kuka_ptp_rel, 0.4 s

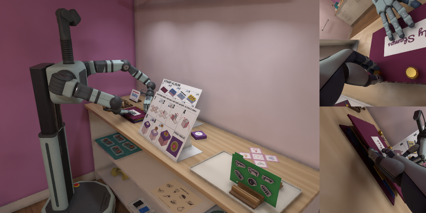R joints 67 -4 69 97 23 56 -72, 344 201 2, 14 14 -98, 66 72 20, 42, tips 57 73 72, 29 123 76, 4 132 81, -19 124 78. L joints 97 20 -12 52 -67 -49 -77, 507 262 50, 0 0 -100, 27 96 -1, 10, tips 11 -29 106, 18 -52 106, 4 -51 106, -8 -34 56. Torso joints 775. Base. Camera 556 -1409 690, 3 94 -34, 100 -3 0

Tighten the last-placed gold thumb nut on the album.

R: PTP_REL {A1 -0.05, A2 -0.07, A3 -0.19, A4 -0.08, A5 -0.25, A6 0.04, A7 -0.09}
R: GRIP(27.3)
R: SET_thumb({thumb_x 1.0, thumb_y -0.6, thumb_z 0.3})
R: SET_index({index_x -1.1, index_y 0.0, index_z 1.9})
L: PTP_REL {A1 -9.82, A2 -1.23, A3 22.25, A4 -18.10, A5 11.55, A6 -38.03, A7 -28.43}
L: GRIP(0.0)
SET_torso({t1 1.0})
